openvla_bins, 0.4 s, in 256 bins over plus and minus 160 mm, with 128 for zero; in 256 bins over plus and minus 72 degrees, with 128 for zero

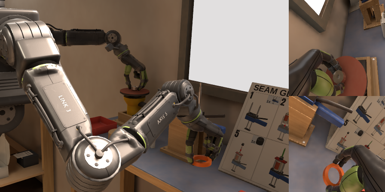R 158 171 932, -3 97 23, 87 -9 49, 50, tips 15 12 124, 24 76 125, 6 77 125, -10 43 56, -22 42 51. L -41 -39 1414, -4 97 25, -97 -10 23, 24, tips 14 -27 124, 24 -67 125, 6 -66 124, -10 -40 62, -21 -39 56. Base. Camera 465, 4 -97 -24

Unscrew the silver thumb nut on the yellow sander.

128 128 128 128 128 128 93 128 128 128 128 128 128 128 128 128 128 128 128 128 128 128 128 128 127 131 68 113 23 130 124 127 128 130 128 128 130 127 128 128 126 128 128 127 128 128 128
